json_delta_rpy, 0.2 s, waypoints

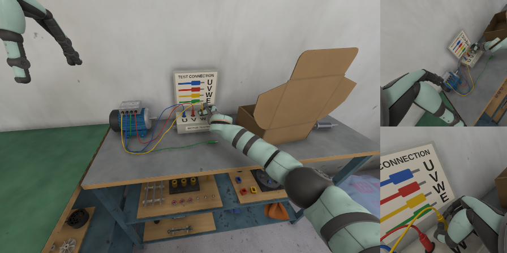R 817 -31 86, 62 71 -33, 75 -66 1, 3, tips 15 28 90, 16 48 92, 6 38 53. L 444 227 379, 0 0 -100, -100 0 0, 81, tips 13 10 103, 18 -89 104, 3 -90 105. Base. Camera 216 4 434, 80 3 -60, 3 -100 -1

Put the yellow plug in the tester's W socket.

{"right": {"position": {"x": 0.2, "y": -0.1, "z": -0.5}, "grip": 0.00, "thumb": {"thumb_x": 0.6, "thumb_y": 4.1, "thumb_z": -1.5}, "index": {"index_x": 0.8, "index_y": -4.8, "index_z": -2.3}, "middle": {"middle_x": 0.0, "middle_y": -0.7, "middle_z": 0.5}}, "left": {"position": {"x": 0.2, "y": 0.0, "z": -0.1}}, "base": {"forward": -0.1, "left": 0.0, "turn_left": 0.0}}
